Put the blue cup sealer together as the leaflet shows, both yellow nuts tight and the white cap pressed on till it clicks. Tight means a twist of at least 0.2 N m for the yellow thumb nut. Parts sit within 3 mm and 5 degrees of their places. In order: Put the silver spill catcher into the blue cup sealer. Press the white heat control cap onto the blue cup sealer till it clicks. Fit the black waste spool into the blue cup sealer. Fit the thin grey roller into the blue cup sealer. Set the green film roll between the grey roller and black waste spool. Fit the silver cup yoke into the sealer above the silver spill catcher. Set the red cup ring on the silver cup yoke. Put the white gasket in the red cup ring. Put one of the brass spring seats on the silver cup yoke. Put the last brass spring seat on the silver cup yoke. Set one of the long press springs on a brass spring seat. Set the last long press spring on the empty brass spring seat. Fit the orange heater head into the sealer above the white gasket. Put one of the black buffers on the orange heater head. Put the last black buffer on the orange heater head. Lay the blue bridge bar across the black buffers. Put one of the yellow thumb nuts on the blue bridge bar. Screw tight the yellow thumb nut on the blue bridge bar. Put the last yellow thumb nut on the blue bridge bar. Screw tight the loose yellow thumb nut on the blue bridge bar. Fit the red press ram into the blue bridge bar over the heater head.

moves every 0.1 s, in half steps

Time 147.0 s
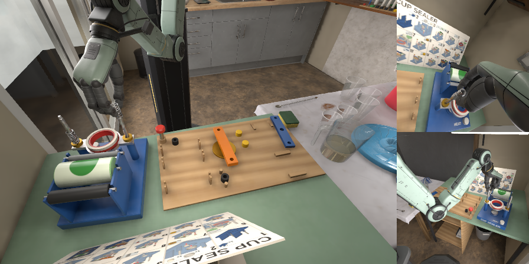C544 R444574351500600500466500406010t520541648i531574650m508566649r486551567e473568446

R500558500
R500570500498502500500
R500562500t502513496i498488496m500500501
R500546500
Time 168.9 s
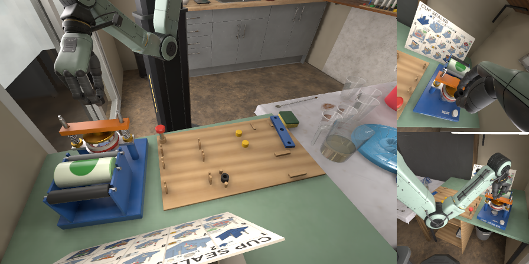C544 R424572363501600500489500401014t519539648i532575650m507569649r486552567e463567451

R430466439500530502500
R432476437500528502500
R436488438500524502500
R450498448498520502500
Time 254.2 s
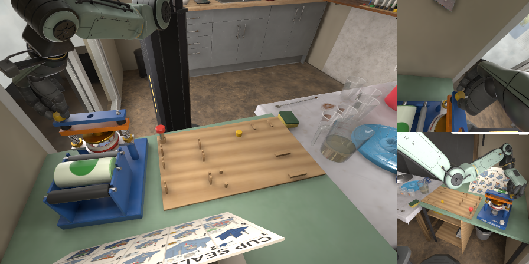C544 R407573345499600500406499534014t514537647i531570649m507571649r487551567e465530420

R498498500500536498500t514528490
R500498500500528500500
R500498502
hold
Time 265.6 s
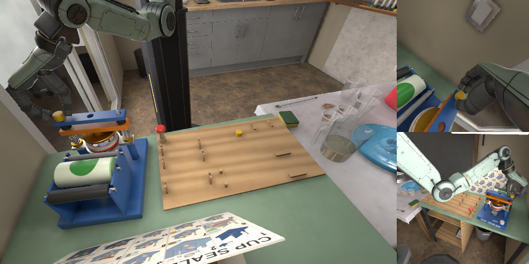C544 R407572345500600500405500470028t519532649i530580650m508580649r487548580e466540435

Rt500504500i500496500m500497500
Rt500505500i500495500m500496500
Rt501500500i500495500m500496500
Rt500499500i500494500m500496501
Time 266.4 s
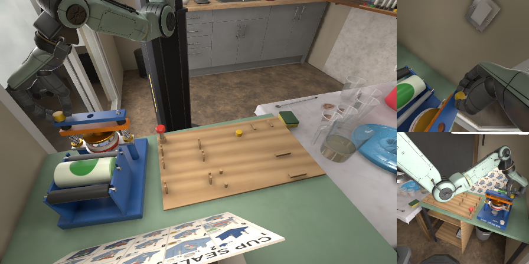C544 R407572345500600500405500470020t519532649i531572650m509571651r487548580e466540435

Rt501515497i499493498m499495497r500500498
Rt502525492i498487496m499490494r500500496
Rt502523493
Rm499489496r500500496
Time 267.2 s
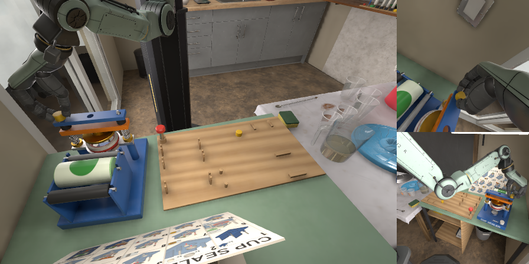C544 R407573345500600500401500485016t516535648i531570650m508572650r487549573e466538432

R500500502500536500500t507528491i498486495m499486493r500501497
R502500502500536500500t508531489i497485494m499484492r500501497
R502500502502536500500t509531489
R500498502502538500500r500501498
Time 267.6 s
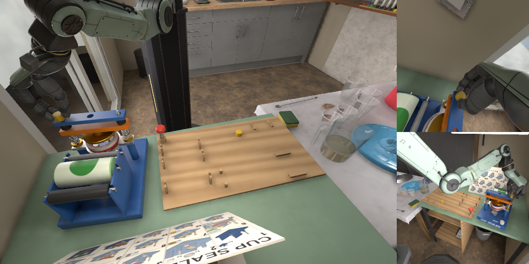C544 R407573345499600500401500516014t513537648i531568649m509572650r487550569e466534425

R500498502500538500500t512530489m499483492r500502499
R502500502500536500500
R502498504502536498500t516530490m498482492
R502498504502538498500
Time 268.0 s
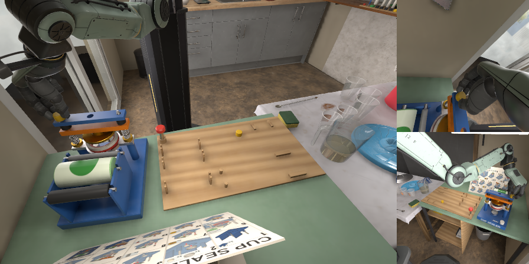C544 R407573345499600500409500542014t511537648i531567649m509573650r487552568e464529418

R502500504500530500500t518530490
R502498502500514500500
R502498500t520530489i496486494
hold
hold
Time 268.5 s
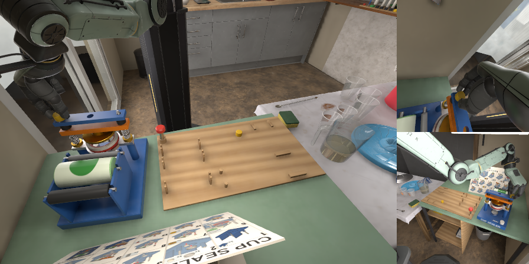C544 R407573346499600500414499550014t512537648i531569650m508571650r487552568e463526415

Rt511516496i498492497m499492496
R500498498t499500500i500499500m500499500
R500498500i501500500m501500500
Rt497500500
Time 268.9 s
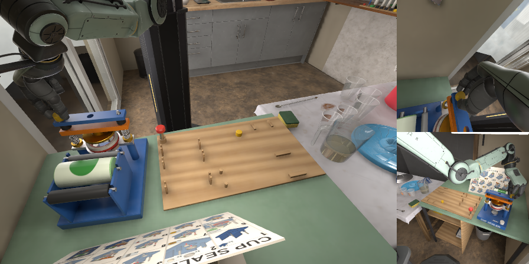C544 R407572345499600500414499550017t513535648i532570650m508573651r487552568e463525415

Rt499500499i500501499m500500499
Rt499500499
Rt500496499i499505500m499504499r500500501
Rt504494500i500510500m500508499r500498505
Rt506497501i499509500r500497508
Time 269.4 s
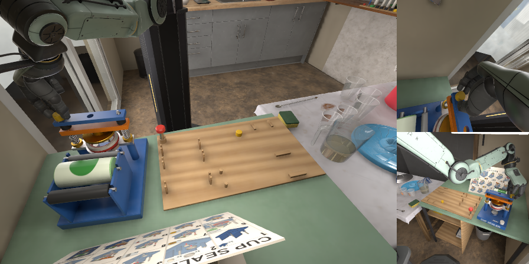C544 R407572345499600500414499551023t512532647i532574650m508576650r487552568e463525414

Rt506501501i499504500m500503500r500497508
R500496500r500499506
R502478500m500499500
R506460502t501499500i500502500m500502500r500500502
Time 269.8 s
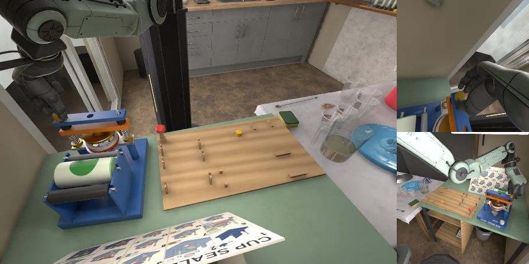C544 R407570345499600500414499551029t518532648i531580650m508581649r487549578e463525414

R516464505500494500500t501498500m500502500
R528478509500486500500
R546490514500476500500
R561498518500468500500
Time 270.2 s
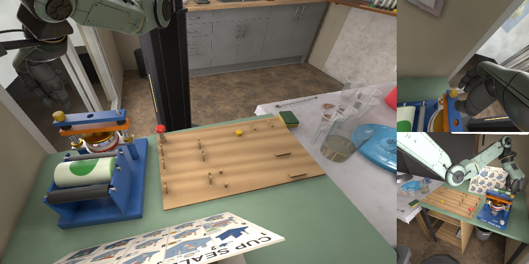C544 R414565347499600500409500541033t519530648i531582650m508582650r487548579e467530418

R569500521500464500500
R571500521502464500500
R569500521502464498500
R569500521500464498500
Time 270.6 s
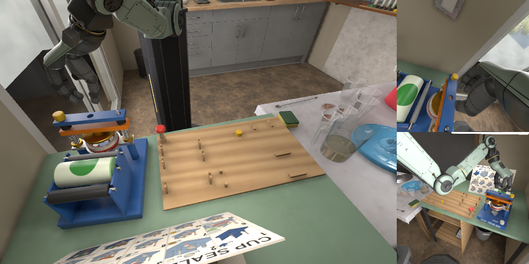C544 R429564352499600500401499514033t519530648i531582650m508582650r487548579e475539430

R569500521500464500500
R569500521500464500500
R569500521502464498500
R571502521502464498500
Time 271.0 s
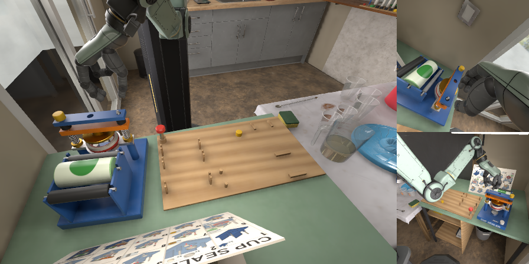C544 R443564356499600500401499490033t519530648i531582650m508582650r487548579e481545442

R571504521500464498500
R571506521500464498500
R571510521500464500500
R571514521500464500500
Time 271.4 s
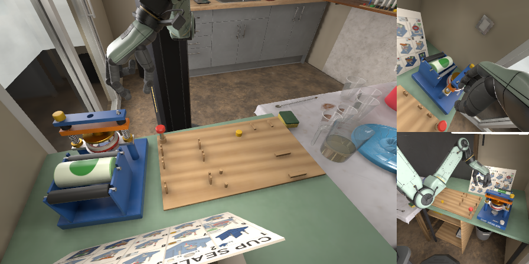C544 R461565361499600500409499459033t519530648i531582650m508582650r487548579e485549453

R569518521500464498500
R561520518500464498500
R557522518500464498500
R557526516500464498500
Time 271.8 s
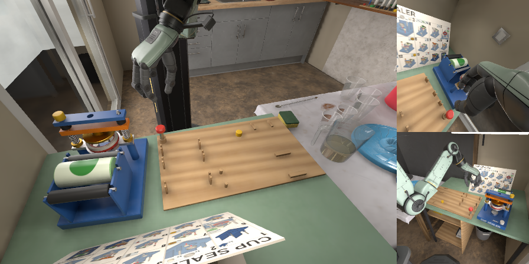C544 R475570365499600500424499435033t519530648i531582650m508582650r487548579e487551465

R557528516500464498500
R557532516500464498500
R557534518500464498500
R559536518500464498500
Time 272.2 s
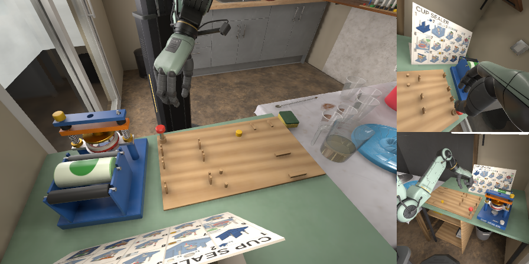C544 R488577369499600500445500417033t519530648i531582650m508582650r487548579e486552475

R559538518500464498500
R559538518500464498500
R559538516500464498500
R559538516500464498500
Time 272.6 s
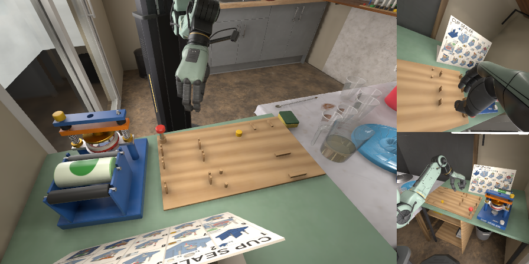C544 R502585373499600500470500405033t519530648i531582650m508582650r487548579e484552482

R557538518500464498500
R557538518500464498500
R559538516500464498500
R559540516500464498500
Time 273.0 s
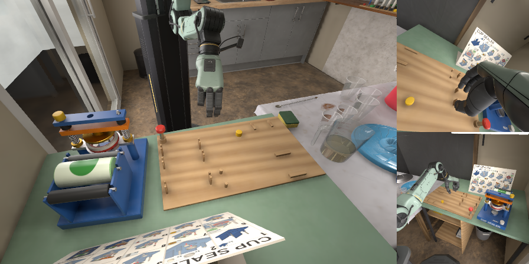C544 R515593377499600500498500400033t519530648i531582650m508582650r487548579e483552486

R559540518500464498500
R559538518500464498500
R559538516500464498500
R557538516500464498500
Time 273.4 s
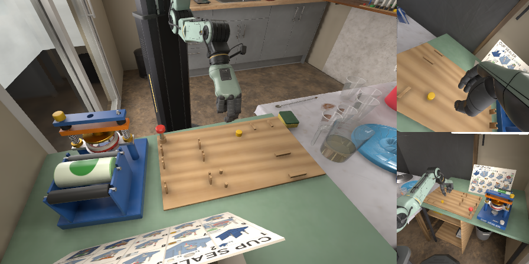C544 R528602381499600500526500403033t519530648i531582650m508582650r487548579e482552487

R554534514500464498500
R546534512500466498500
R540544511500474498500
R532554509500484498500
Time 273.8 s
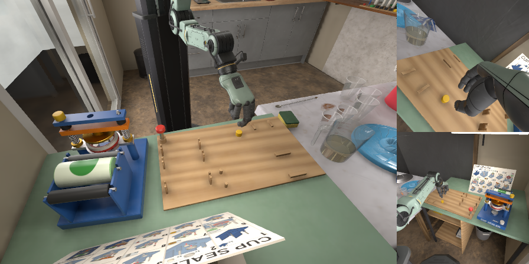C544 R539610384499600500549500413033t519530648i531582650m508582650r487548579e482552485

R518554505
R506548500
R500528500
R500508500500500500500
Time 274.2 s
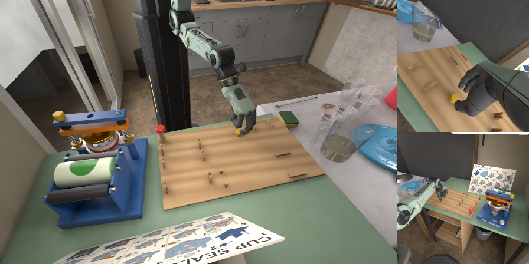C544 R541620385500600500551500414033t519530648i531582650m508582650r487548579e483552484

hold
hold
hold
R500514500
R502526500
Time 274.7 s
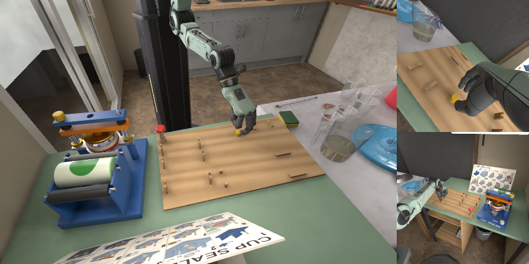C544 R542621385500600500551500414033t519530648i531582650m508582650r487548579e483552484

R502530500
R500528500t500502500i500499500m500499500
R500524500t500505500i500496500m500496500
R500518500
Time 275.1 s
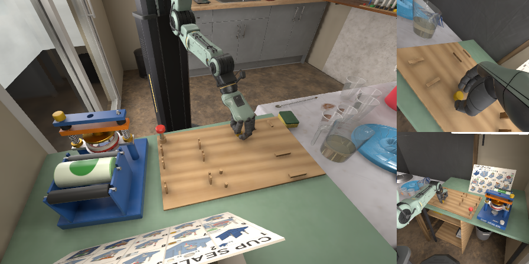C544 R542627385500600500551501414030t519532648i531581650m508581650r487548579e484552483

Rt500504500i500496500m500496500
Rt500504500i500496500m500496500
R500500500i500496500m500496500
Rt500501500i500498500m500496500
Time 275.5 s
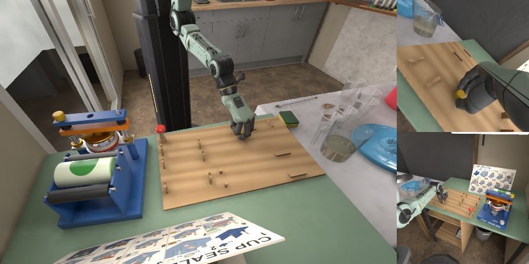C544 R542628385500600500551500414022t519536649i531577650m508576650r487548579e484552483

Rt500498500i500501500m500496500
Rm500496500
Rm500495500
Rm500495500
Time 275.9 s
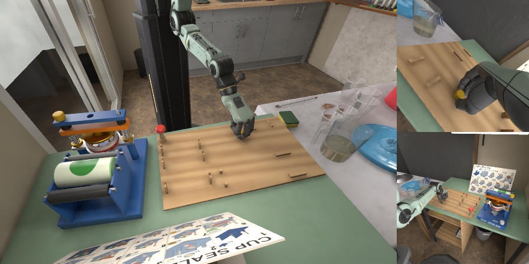C544 R542629385500600500551500414021t519534649i531577650m508572650r487548579e484552483

Rm500495500
Rm500495500
Rm500495500
Rt501503500i500498500m500499500
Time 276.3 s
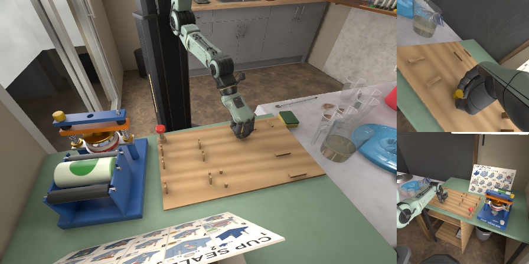C544 R542629385500600500551500414018t519534649i531577650m508564650r487548579e484552483

Rt500502500m500499500
Rt500505500i500495500m500498500
Rt500503499i499498499m500499499
Rt501508498i499497499m500497498r500500498
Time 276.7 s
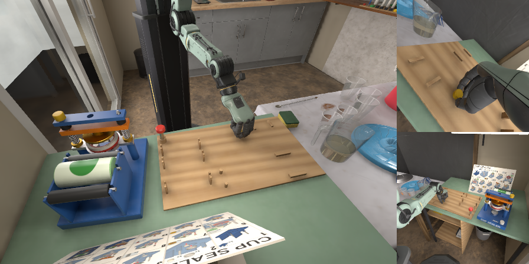C544 R542629385500600500551500414014t519536649i531576650m508563650r487548579e484552483

Rt502511497i499495498m500496498r500500496
hold
Rt501510497i499493498r500500497
Ri499491498m500498499r500500497
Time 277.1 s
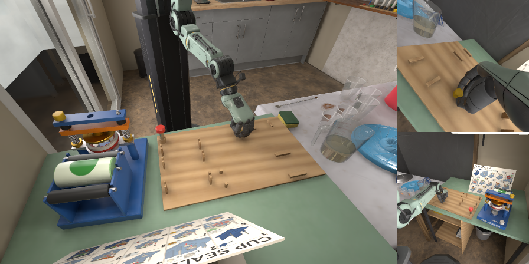C544 R542629385500600500551500414010t519539648i531577650m508559648r487549575e484552483

Rt502510498r500500497
R498496500r500501497
R482484493500498500500i498491497r500501497
R464468487t502511497i498490497m499498499r500501497
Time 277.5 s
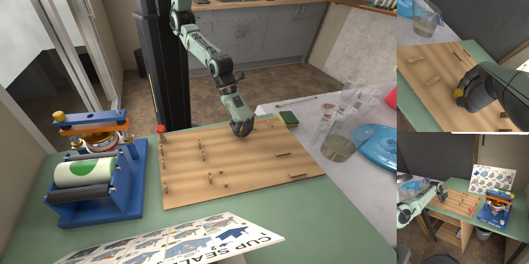C544 R540627384499600500552500415009t519540648i532576650m508559648r487549571e483552483

R445452482500498500500r500501497
R431440477500496500500t503513496i498489497
R427434473500494500500t504514496m500498500r500501498
R427434471i498488497r500501499
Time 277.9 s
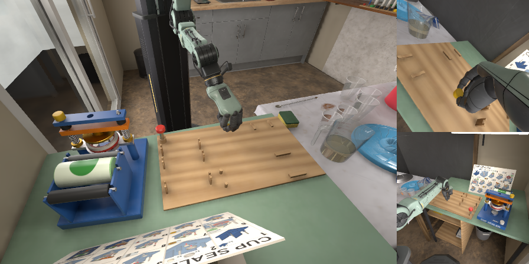C544 R528616380500600500554499416007t518540648i531576650m507557647r487550568e483552485

R427434471502496502500
R425434471502494502500i498487496
R425432471
R425432473502496502500
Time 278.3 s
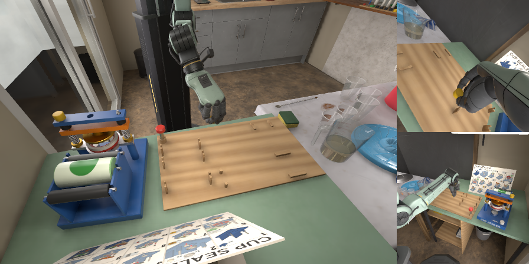C544 R510600373500600500557500418007t518540648i532576650m507556647r487551567e485552481

R425432473502496502500
R425434471500496500500
R425434471502494500500
R425432471502494502500
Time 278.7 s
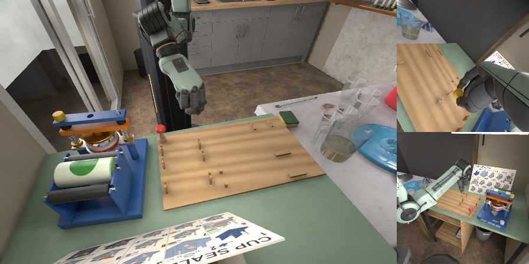C544 R493585368501600499560499420007t518540648i532576650m507556647r487551567e483552470

R425434471502496502500
R423438471502496502500
R417446469502494502500
R413454467502494502500
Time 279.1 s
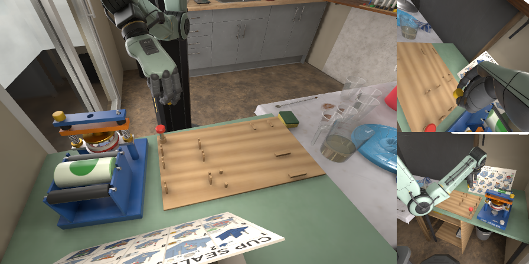C544 R476571361500600500564500423007t518540648i532576650m507556647r487551567e477549456

R409466467500496500500t505514496i497487496m500501500
R403480466500496500500
R405494466
R411504467500496502500
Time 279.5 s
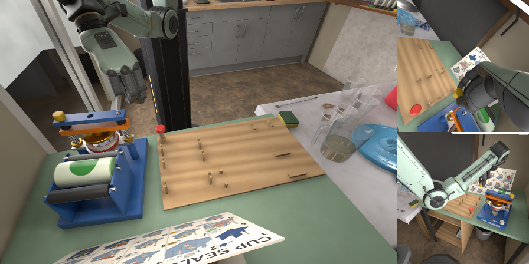C544 R457566355500600500566500425007t519540648i531576650m507557647r487551567e466544443

R429510475
R451510482500498502500
R476506491
hold
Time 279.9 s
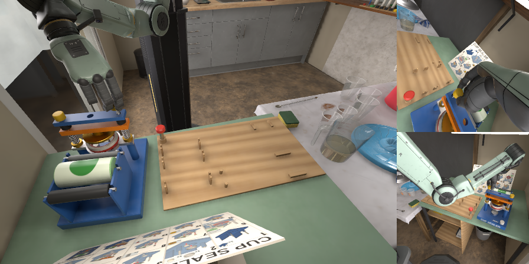C544 R443568349500600500568500426007t519540648i531576650m507557647r487551567e460540438

hold
hold
hold
hold
